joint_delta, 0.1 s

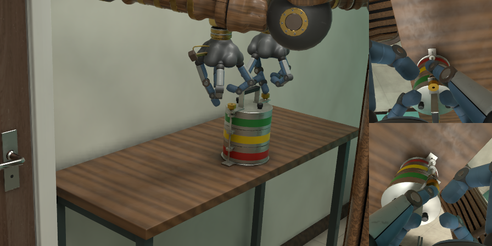R joints 73 86 -95 137 83 -89 -104, 477 -305 209, 1 0 -100, -98 21 -1, 9, tips 0 5 176, 34 0 132, 0 34 132, -35 0 132. L joints 20 97 -99 122 91 -79 -40, 481 -54 221, 0 0 -100, 78 62 0, 15, tips 0 0 179, 34 0 132, 0 -34 132, -34 0 132. Torso joints 417. Camera -506 1327 711, 59 -74 -32, -77 -63 4

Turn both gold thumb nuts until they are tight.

R502484496496494488734508t500491505i500500500m500500501r500500501 L500502499499503501678501t500501500i500500501m500500500r500500500
